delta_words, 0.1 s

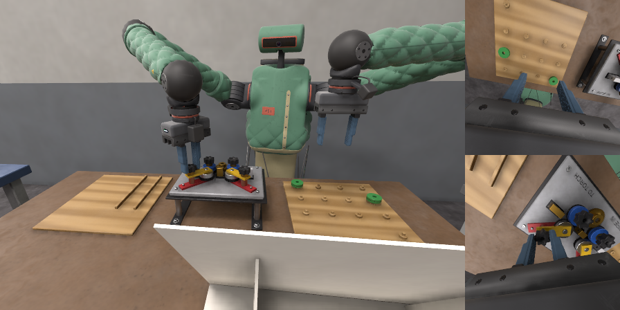R -111 242 516, 0 100 0, 68 0 74, 27. L 263 187 546, 0 100 0, -100 0 9, 60. Camera 376, 0 38 92, 100 1 0

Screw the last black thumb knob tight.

R right 0 tipaway 0 open 10 L right 0 tipaway 0
